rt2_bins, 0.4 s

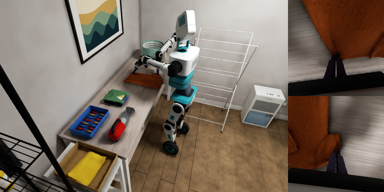R 385 -174 15, 0 0 -100, 18 -98 0, 4. L 655 -42 18, 52 9 -85, -18 98 0, 5. Base. Camera -396 1466 1111, 40 -67 -62, -86 -51 0

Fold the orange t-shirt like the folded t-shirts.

0 127 134 150 128 128 128 250 127 131 137 129 127 129 250 128 128 128
